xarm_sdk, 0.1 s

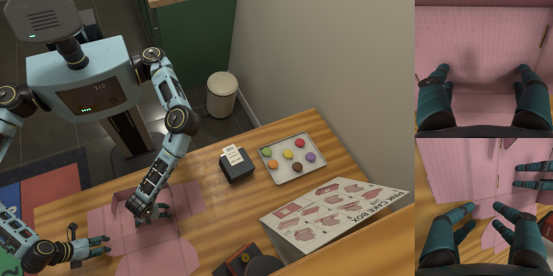R 556 -160 841, 3 48 -87, 7 87 48, 30, tips 18 -23 131, 19 23 131, -19 23 131, -19 -23 131. L 509 36 803, 0 0 -100, 8 100 0, 112, tips 19 66 131, 19 -66 131, -19 -67 131, -19 66 131. Base. Camera 731 173 1795, -43 18 -89, 37 93 2
right.set_servo_cartesian([556.1, -159.7, 840.5, 151.0, -0.7, 175.7])
right.set_gripper_position(226)
right.move_thumb(18.5, -23.0, 131.5)
right.move_index(18.6, 22.9, 131.3)
right.move_middle(-18.6, 23.2, 130.9)
right.move_ring(-18.6, -23.1, 131.0)
left.set_servo_cartesian([509.5, 36.5, 803.1, -180.0, -0.1, 175.3])
left.set_gripper_position(850)
left.move_thumb(18.9, 66.0, 130.6)
left.move_index(18.6, -66.4, 130.5)
left.move_middle(-18.6, -66.7, 130.9)
left.move_ring(-18.6, 66.3, 130.8)
base.move(0.0, 0.0, 0.0)

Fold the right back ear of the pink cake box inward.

right.set_servo_cartesian([566.2, -159.4, 809.6, 151.9, -0.5, 175.5])
right.move_index(18.6, 23.2, 131.4)
right.move_middle(-18.6, 23.7, 131.3)
right.move_ring(-18.6, -23.4, 131.4)
left.set_servo_cartesian([509.1, 37.2, 795.1, -180.1, -0.5, 175.3])
left.set_gripper_position(774)
left.move_thumb(19.5, 63.2, 131.5)
left.move_index(18.6, -62.7, 131.9)
left.move_middle(-18.6, -61.7, 132.9)
left.move_ring(-18.6, 60.3, 133.8)
base.move(0.0, -0.1, 0.0)
